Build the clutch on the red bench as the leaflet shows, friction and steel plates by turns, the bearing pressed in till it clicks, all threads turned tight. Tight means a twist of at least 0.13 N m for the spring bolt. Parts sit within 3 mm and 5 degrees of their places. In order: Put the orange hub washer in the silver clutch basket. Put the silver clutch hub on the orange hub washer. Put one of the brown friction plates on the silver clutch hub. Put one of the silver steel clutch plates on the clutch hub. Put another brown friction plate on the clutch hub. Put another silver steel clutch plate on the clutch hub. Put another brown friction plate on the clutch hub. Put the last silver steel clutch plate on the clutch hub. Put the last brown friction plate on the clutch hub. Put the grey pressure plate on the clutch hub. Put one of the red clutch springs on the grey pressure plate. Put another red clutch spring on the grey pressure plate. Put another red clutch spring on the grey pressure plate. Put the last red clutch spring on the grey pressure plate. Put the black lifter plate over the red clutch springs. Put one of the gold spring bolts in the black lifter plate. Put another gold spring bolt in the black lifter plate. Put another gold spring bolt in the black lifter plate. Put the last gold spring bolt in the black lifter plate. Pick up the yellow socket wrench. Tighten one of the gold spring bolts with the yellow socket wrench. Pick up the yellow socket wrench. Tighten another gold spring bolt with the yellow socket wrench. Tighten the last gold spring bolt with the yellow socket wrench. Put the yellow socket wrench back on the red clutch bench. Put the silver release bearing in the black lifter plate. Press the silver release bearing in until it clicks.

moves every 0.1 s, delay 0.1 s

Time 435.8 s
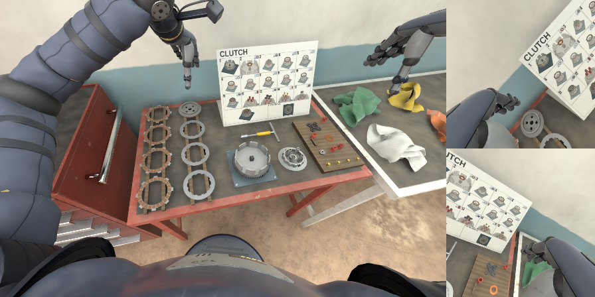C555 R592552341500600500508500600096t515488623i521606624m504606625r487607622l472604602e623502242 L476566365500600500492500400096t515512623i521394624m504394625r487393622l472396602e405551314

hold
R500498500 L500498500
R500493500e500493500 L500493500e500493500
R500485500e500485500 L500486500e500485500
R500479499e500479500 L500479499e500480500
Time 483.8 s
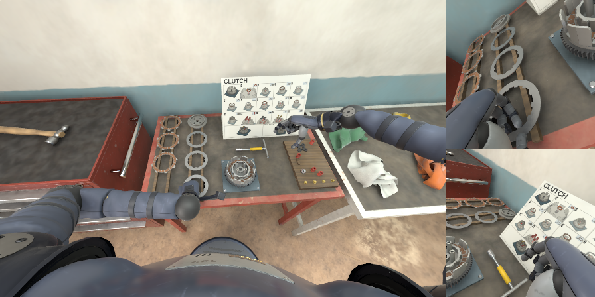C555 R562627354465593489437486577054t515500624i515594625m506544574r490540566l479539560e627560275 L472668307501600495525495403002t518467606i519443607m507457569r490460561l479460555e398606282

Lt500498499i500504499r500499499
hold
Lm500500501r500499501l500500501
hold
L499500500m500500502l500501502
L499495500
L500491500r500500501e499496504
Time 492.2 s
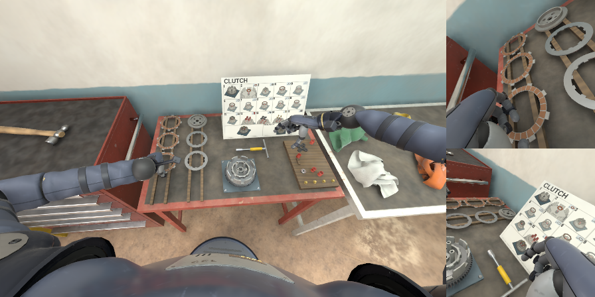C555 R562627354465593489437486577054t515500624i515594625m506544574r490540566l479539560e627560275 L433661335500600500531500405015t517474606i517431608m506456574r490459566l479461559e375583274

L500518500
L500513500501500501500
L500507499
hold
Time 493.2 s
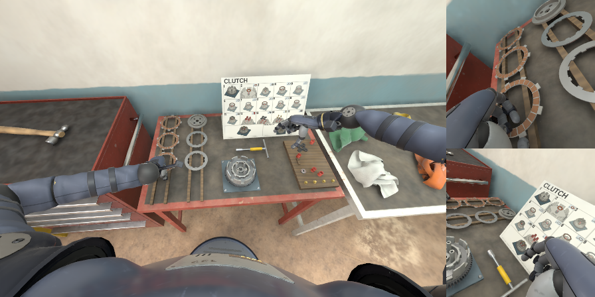C555 R562627354465593489437486577054t515500624i515594625m506544574r490540566l479539560e627560275 L433667335500600500532500405010t517471606i517435608m506456574r490459566l479461559e377587274

Lt500499500i501505500
Lt500499500i500505500
Lt500497500i500505500
Lt500500499i500501499
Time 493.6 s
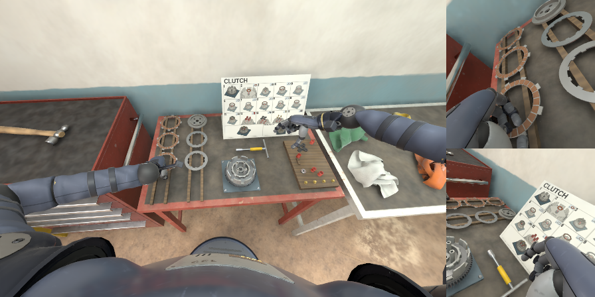C555 R562627354465593489437486577054t515500624i515594625m506544574r490540566l479539560e627560275 L433667335500600500532500405006t517469607i518440609m506457574r490459566l479461559e377587274

Lt501496497i501504497m500500498r500500498l500500499
Lt501492496i502508495m500500497r500500497l500500497
Lt501491496i502509495m500500497
Lt501491496i502511495m500500497r500500497l501500497
Lm500500497r500500497
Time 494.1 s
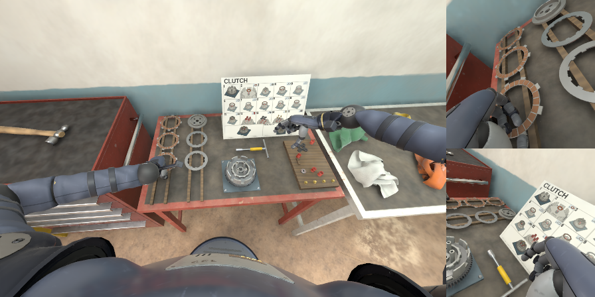C555 R562627354465593489437486577054t515500624i515594625m506544574r490540566l479539560e627560275 L433667335500600500532500405005t518468607i519440608m506456571r491459563l479461557e377587274

Lm500500497l501499498
Lt500491495m500500497r499500497l500500498
hold
Lm500500497r500499497l500500498
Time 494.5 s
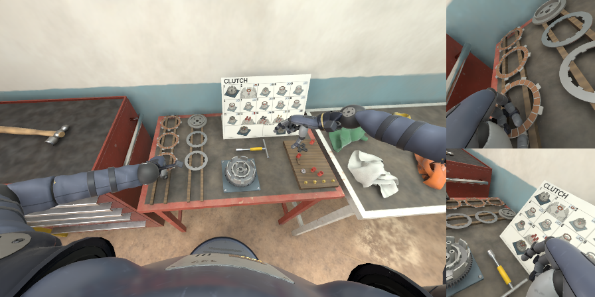C555 R562627354465593489437486577054t515500624i515594625m506544574r490540566l479539560e627560275 L433667335500600500532500405005t518468607i519440609m506456567r490460560l479460554e377586274

L500500500
L500496500m500500497r500499498l500499498
L500491500
L500489501
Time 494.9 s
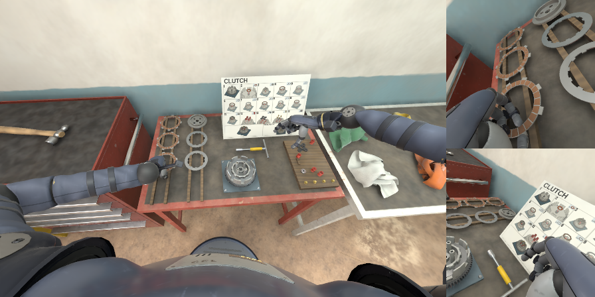C555 R562627354465593489437486577054t515500624i515594625m506544574r490540566l479539560e627560275 L433665335500600500532500405005t518468607i519440609m506456564r490459557l479459552e377586274

L500489500m500499499r500499499l500499499e497492502
L500489500
L500488500
L502482499
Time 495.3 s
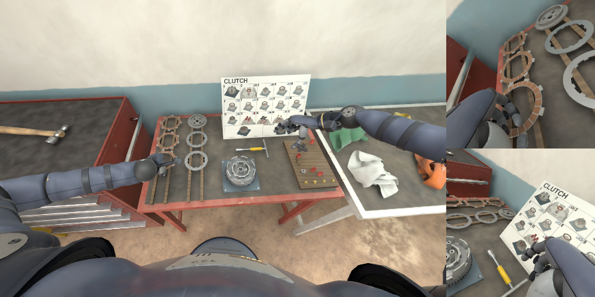C555 R562627354465593489437486577054t515500624i515594625m506544574r490540566l479539560e627560275 L433661335500600500532500405005t518468607i519440609m506455563r490458556l478458551e375583274

L507473499
L516465497500501500500
L526461495500502500500
L539469493500503500500
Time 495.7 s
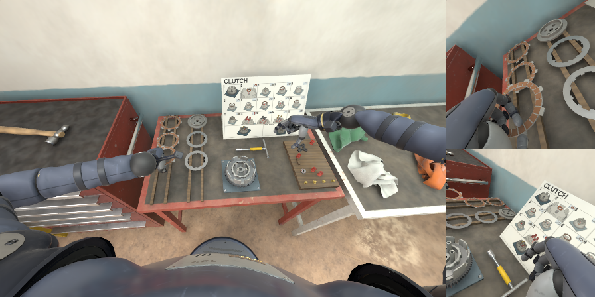C555 R562627354465593489437486577054t515500624i515594625m506544574r490540566l479539560e627560275 L440647334500600500530500405005t518468607i519440609m506455563r490458556l478458551e376581276

L548482492499504500500e524517527
L553493491499505500500e532522530
L554498491500505500500e537525529
L554501490500505500500e541526527
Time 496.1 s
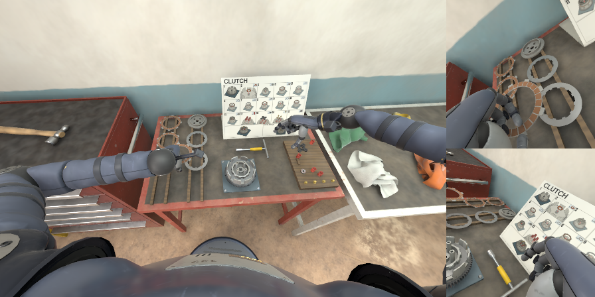C555 R562627354465593489437486577054t515500624i515594625m506544574r490540566l479539560e627560275 L461642330500600500524500403005t518468607i519440609m506455563r490458556l478458551e388590288

L554501490500505500500e544524525
L554500490500505500500e547521522
L554500490500505500500e549519520
L554501490500506500500e550516517
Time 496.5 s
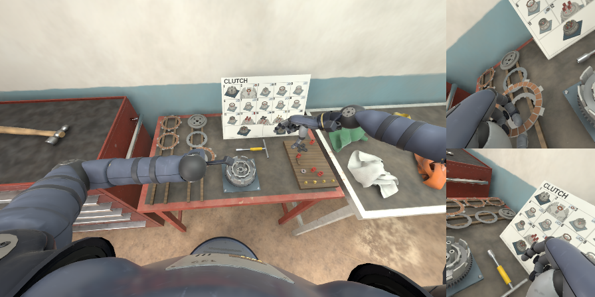C555 R562627354465593489437486577054t515500624i515594625m506544574r490540566l479539560e627560275 L484642326500600500517500401005t518468607i519440609m506455563r490458556l478458551e408599298

L554501490500506500500e550514514
L552500490500505499500e549511511
L549501490500504499500t501492496i501511492r499499499e547509508
L540503492501503500500e539506504
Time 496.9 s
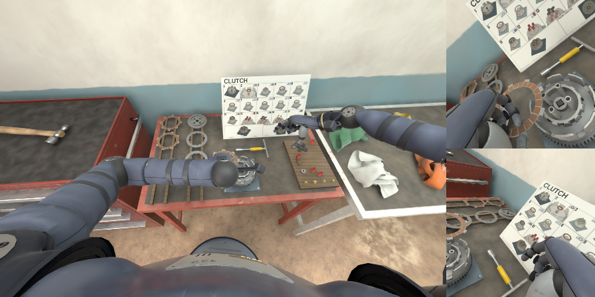C555 R562627354465593489437486577054t515500624i515594625m506544574r490540566l479539560e627560275 L507643322500600500509500400005t518468607i518440609m506455563r490458556l478458551e429604303

L531506494501502500500e531505501
L524508495e523505499
L519508497
L511505498
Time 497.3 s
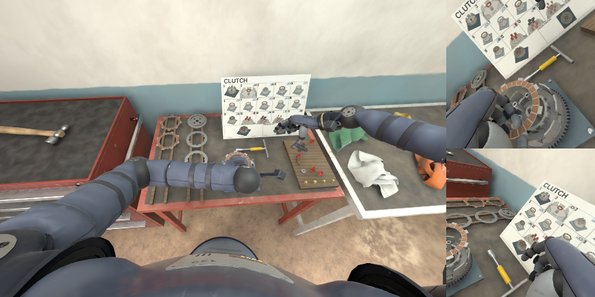C555 R562627354465593489437486577054t515500624i515594625m506544574r490540566l479539560e627560275 L518646320500600500508500400006t518469607i518440608m506455563r490457556l478458551e440606303

hold
hold
hold
hold
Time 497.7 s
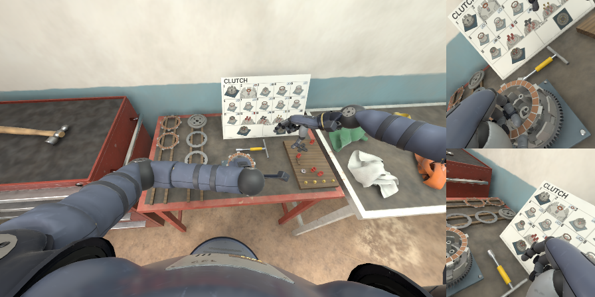C555 R562627354465593489437486577054t515500624i515594625m506544574r490540566l479539560e627560275 L519646320500600500508500400006t518469607i518440608m506455563r490457556l478458551e441607303

L500501501496502498500
L500503501492504497500
L499504502490504496500
L499504502491504496500
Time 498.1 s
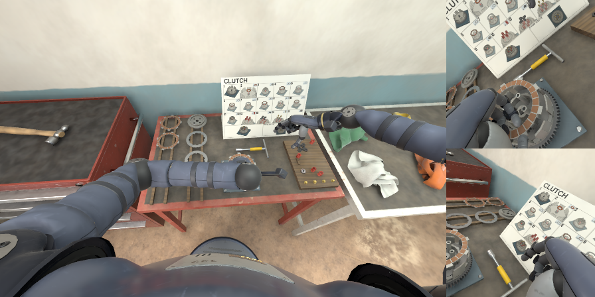C555 R562627354465593489437486577054t515500624i515594625m506544574r490540566l479539560e627560275 L519647320503600491503491401006t518469607i518440608m506455563r490457556l478458551e438607302

L500505501494503497500
L500506500
L500507500
L500507500t499490495i502510495
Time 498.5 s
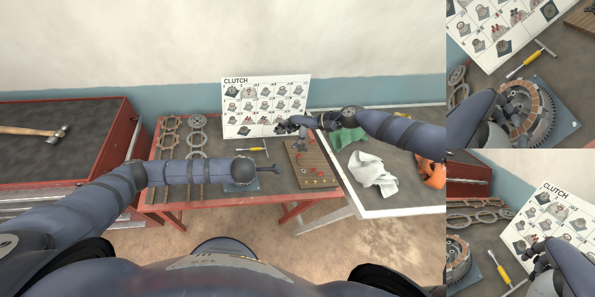C555 R562627354465593489437486577054t515500624i515594625m506544574r490540566l479539560e627560275 L519650320506599485500485401006t518469607i518440608m506455563r490457556l478458551e436607301

L499505500
hold
hold
hold
Lt500495497i501505497
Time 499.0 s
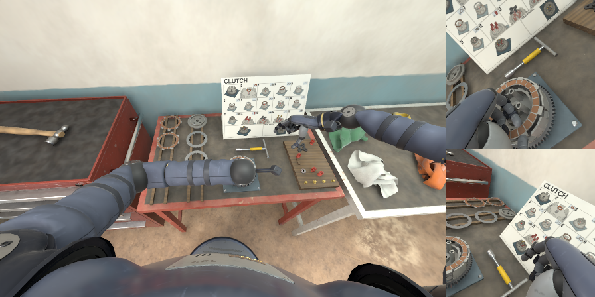C555 R562627354465593489437486577054t515500624i515594625m506544574r490540566l479539560e627560275 L519651320506599485500485401006t518469608i518440608m506455563r490457556l478458551e435608301

Lt500501500i500501500
Lt500502500i500499500
Lt500503500i500497500
Lt500504500i500495500
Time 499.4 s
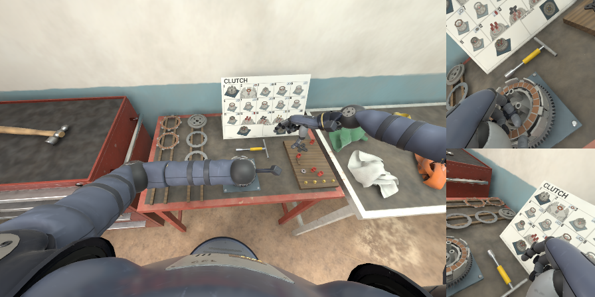C555 R562627354465593489437486577054t515500624i515594625m506544574r490540566l479539560e627560275 L519651320506599485500485401008t518471607i518439608m506455563r490457556l478458551e435608301

Lt499504500i499493500m500501504r500501504l500501503
Lm500502507
Lt499500499m500501508r500502507l501502506
Ll500501503
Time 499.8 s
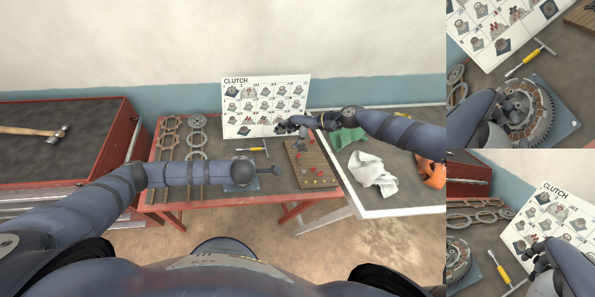C555 R562627354465593489437486577054t515500624i515594625m506544574r490540566l479539560e627560275 L519651320506599485500485401014t517474607i517433608m506457569r490459560l478460554e435608301

Lm500499505r500499503l500500503
L499493500m500499504r500500502l500500502
L497482501m500499504r500500502
L485478506501499501500m500500502r500501502e489489507
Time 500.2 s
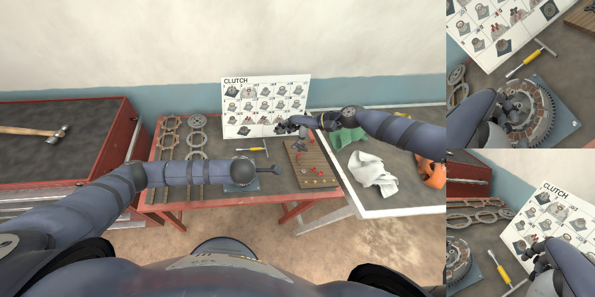C555 R562627354465593489437486577054t515500624i515594625m506544574r490540566l479539560e627560275 L519648320506599485500485401014t517473606i517432608m506456575r490459564l478460558e435607302

L467484512502498502500m499500500l501500501e472487505
L454493516503497502500m500500499l501500501e459488500
L448498518504497502500r500500501
L448502519504498502500
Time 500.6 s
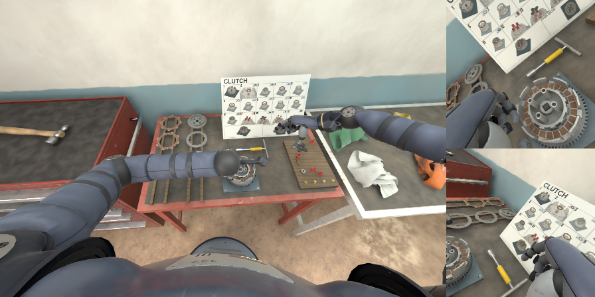C555 R562627354465593489437486577054t515500624i515594625m506544574r490540566l479539560e627560275 L501644327503599490504490401014t517473606i517432608m506456575r490459566l479461559e420602302

L450507518503498503500l500500501
L454512516502498502500
L458518514502498501500e465490485
L463523513
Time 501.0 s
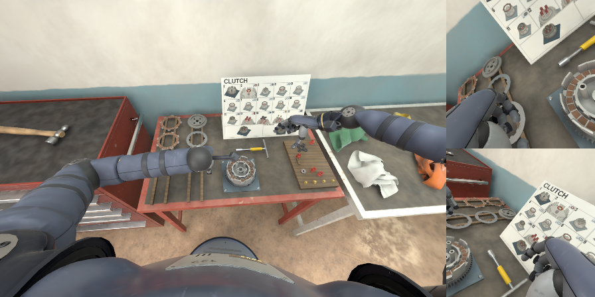C555 R562627354465593489437486577054t515500624i515594625m506544574r490540566l479539560e627560275 L481649334501600494507494400014t517473606i517432608m506456575r490459566l478461560e403598296

L467527513
L472526510
L478522507
L486514505
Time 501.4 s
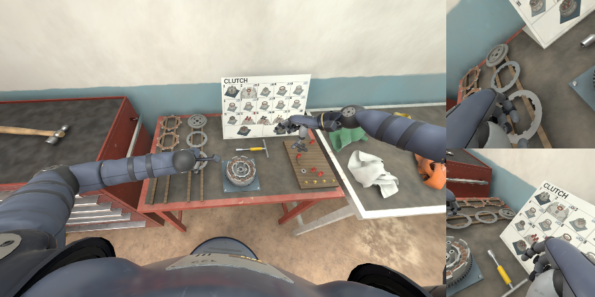C555 R562627354465593489437486577054t515500624i515594625m506544574r490540566l479539560e627560275 L468660338501600494508494400014t517473606i517432608m506456575r490459566l478461560e395596290

L494506502
L498501500
hold
hold
L500509500500500501500
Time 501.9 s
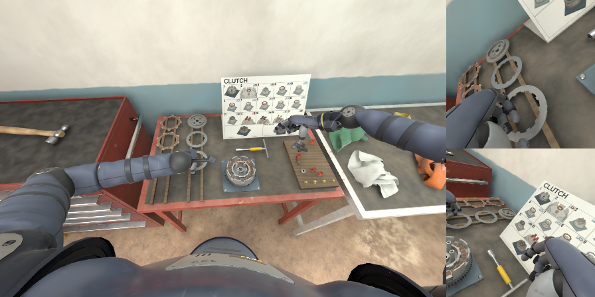C555 R562627354465593489437486577054t515500624i515594625m506544574r490540566l479539560e627560275 L467661339501600494508494400014t517473606i517432608m506456575r490459566l478461560e394596289

L500518500
L501519500
L500514500501500500500e503503500
L500507500
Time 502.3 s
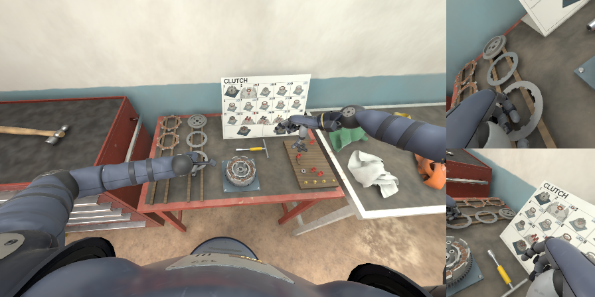C555 R562627354465593489437486577054t515500624i515594625m506544574r490540566l479539560e627560275 L468667339500600494508494400014t517473606i517432608m506456575r490459566l478461560e395599288

hold
hold
Lt500496500i500505500
Lt501495500i501505500
Li501505500
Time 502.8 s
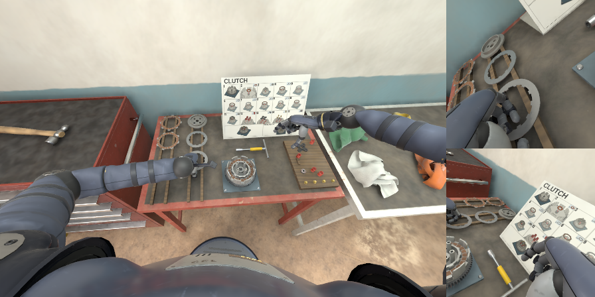C555 R562627354465593489437486577054t515500624i515594625m506544574r490540566l479539560e627560275 L468668339500600495508495400011t517472606i517435608m506456574r490459566l478461560e396598288

Lt500498500i501505500
Lt500499500i501505500
Lt500498500i500505500
Lt500501499i500501499
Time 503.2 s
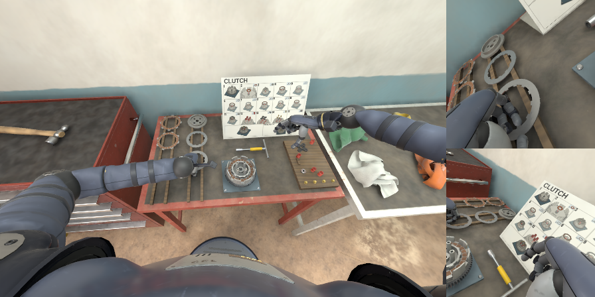C555 R562627354465593489437486577054t515500624i515594625m506544574r490540566l479539560e627560275 L468668339500600495508495400005t518468607i518441609m506456574r490459566l478461560e396598288

Lt501496497i501506496m500500498r500500498l500500499
Lt501489494i502511493m500500497r500500497l501500497
Lt502486493i503513492m500500497
Lt501489495i502510495m500500497r500500497l501499497
Lt501491496i502509496m500500497r500500497
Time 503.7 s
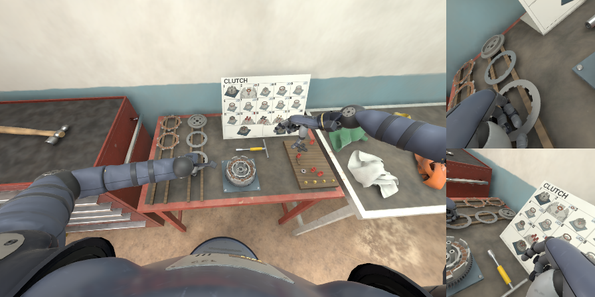C555 R562627354465593489437486577054t515500624i515594625m506544574r490540566l479539560e627560275 L468668339500600495508495400003t518467605i518442607m507456571r490460563l479461557e395598289

Lt500494498i501506498m500500497l500500498
Lt499498499i500504499m500500497r500499498l500500498
L500502500m500500499r500499499l500500499
hold
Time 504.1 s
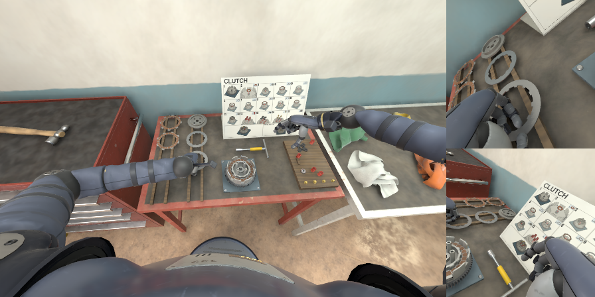C555 R562627354465593489437486577054t515500624i515594625m506544574r490540566l479539560e627560275 L468668339500600495508495400002t518467606i518442607m507456568r490459561l479460555e395598289

Lm500500502r500500501l500500502
hold
L499498500
L499493500
L500489500
L501488500
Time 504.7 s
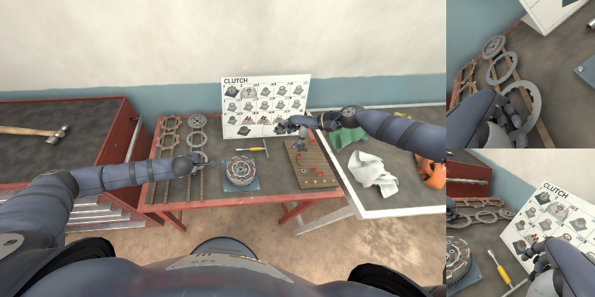C555 R562627354465593489437486577054t515500624i515594625m506544574r490540566l479539560e627560275 L467665339500600495508495400002t517466606i518442608m507456569r490459561l478460556e395597288

L501489500
L500489500
L502483499
L505475499
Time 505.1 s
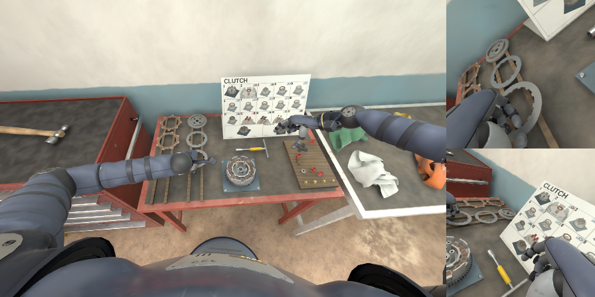C555 R562627354465593489437486577054t515500624i515594625m506544574r490540566l479539560e627560275 L468660338500600495508495400002t517466606i518442608m507456569r490459561l478460556e394596289

L511466497
L518462493e508493514
L529466490501500500500e519498518
L538476487e530506520
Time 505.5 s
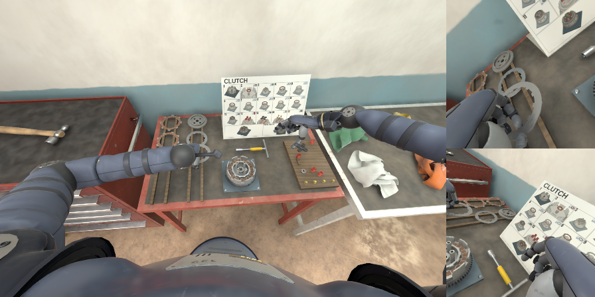C555 R562627354465593489437486577054t515500624i515594625m506544574r490540566l479539560e627560275 L476645336500600496508496400002t517466606i518442608m507456569r490459561l478460556e398594295

L544488484501500500500e539514518
L547496483502500500500e544517515
L548500483e547517512
L547501483502500501500e548515510
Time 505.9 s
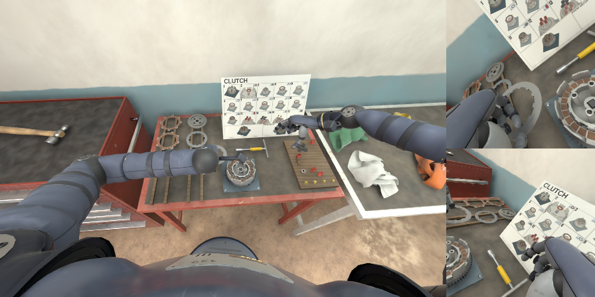C555 R562627354465593489437486577054t515500624i515594625m506544574r490540566l479539560e627560275 L495642329500600498508498400002t517466606i518442608m507456569r490459561l478460556e416600301

L544501484e546512507
L540502486502501500500e542510503
L533504488e533508501
L526507490e526506499
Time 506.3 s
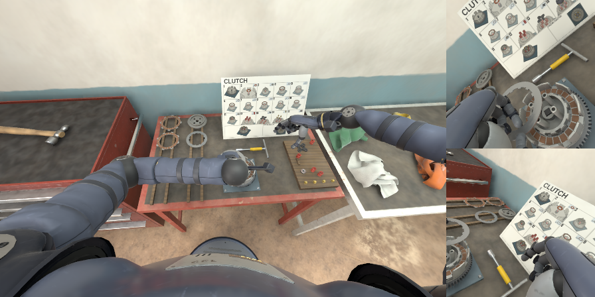C555 R562627354465593489437486577054t515500624i515594625m506544574r490540566l479539560e627560275 L512643323500600500507500400002t517466606i518442608m507456569r490459561l478460556e433605303

L520507493
L516507494
L509505496
hold
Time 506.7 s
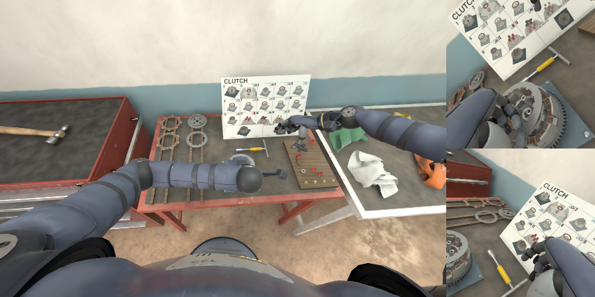C555 R562627354465593489437486577054t515500624i515594625m506544574r490540566l479539560e627560275 L519647321500600500507500400002t517466606i518442608m507456569r490459561l478460556e440607302

hold
hold
hold
L500505501498498500500
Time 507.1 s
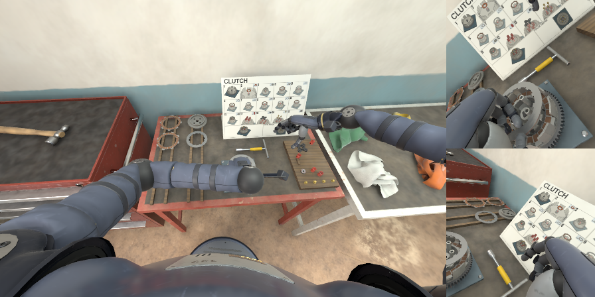C555 R562627354465593489437486577054t515500624i515594625m506544574r490540566l479539560e627560275 L519647321500600500507500400002t517466606i518442608m507456569r490459561l478460556e441607302

L500511502497497500500
L500512502498498500500
L500509501499499500500
L499507500
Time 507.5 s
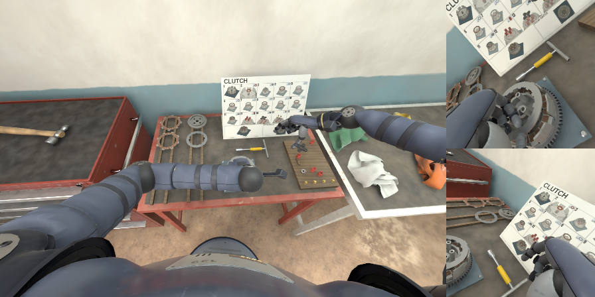C555 R562627354465593489437486577054t515500624i515594625m506544574r490540566l479539560e627560275 L519651322500600497510497401002t517466606i518442608m507456569r490459561l478460556e441608301

L499506499
L500504499t501499500i501505497m500500501r500500501
L500502500
hold
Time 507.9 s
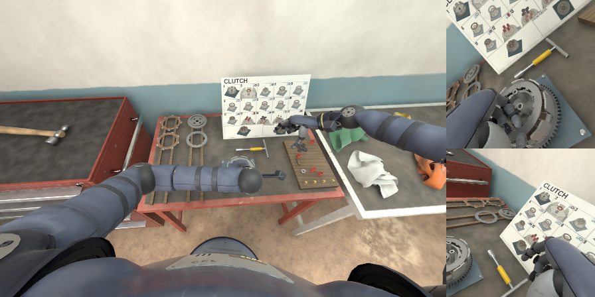C555 R562627354465593489437486577054t515500624i515594625m506544574r490540566l479539560e627560275 L519653321500600497510497401002t517466606i518442608m507456570r490459562l478460556e441609300

hold
Lt500499500i500502499
Lt500499500i500499500
Lt500502500i500498500
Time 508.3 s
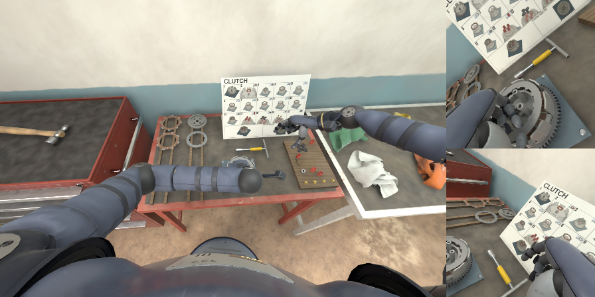C555 R562627354465593489437486577054t515500624i515594625m506544574r490540566l479539560e627560275 L519653321500600497510497401002t517466606i518441609m507456570r490459562l478460556e441609300

Lt500504501i500497500
Lt500505500i499496499
Lt500507500i499491499m500500501r500500501l500500501
Lt500505500m500500503r500500502
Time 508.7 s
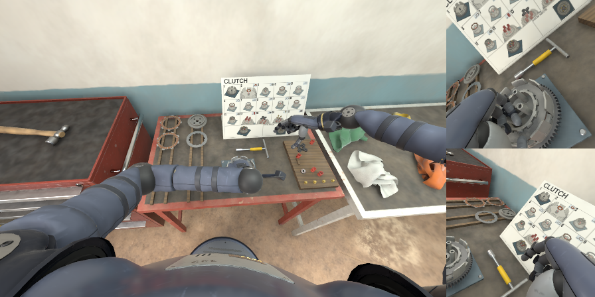C555 R562627354465593489437486577054t515500624i515594625m506544574r490540566l479539560e627560275 L519653321500600497510497401010t517472606i518436608m507456570r490459562l478460557e441609300

Li500496500l500500502
Lm499500504r500500502
Lm499499504
Lm499499504r500501501l501501501
Lr500501501
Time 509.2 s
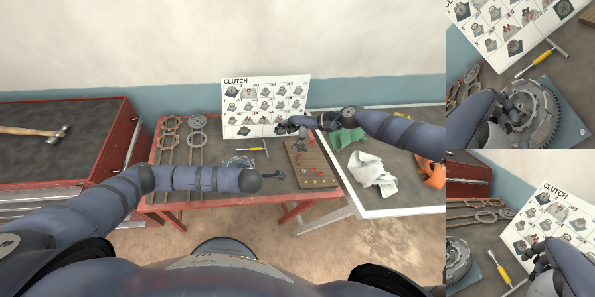C555 R562627354465593489437486577054t515500624i515594625m506544574r490540566l479539560e627560275 L519653321500600497510497401015t517475607i518432608m506457575r490459565l478460559e441609300

L500494501
L498482501
L488477506500501499500m500500499e487489509
L470483514500504500500
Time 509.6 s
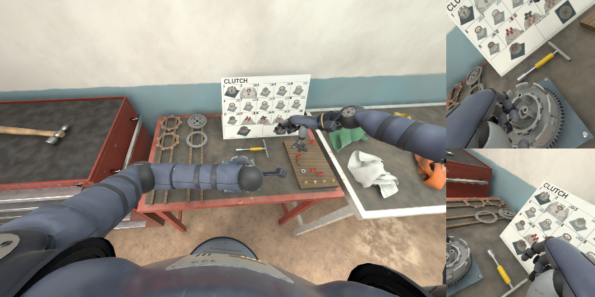C555 R562627354465593489437486577054t515500624i515594625m506544574r490540566l479539560e627560275 L517647322500600497510497401016t517475607i518432608m506456576r490460566l479461559e438607302

L457492521500505500500m501500498
L451500524500505500500
L449503524500506500500e444483494
L450504524501506500500e445480491
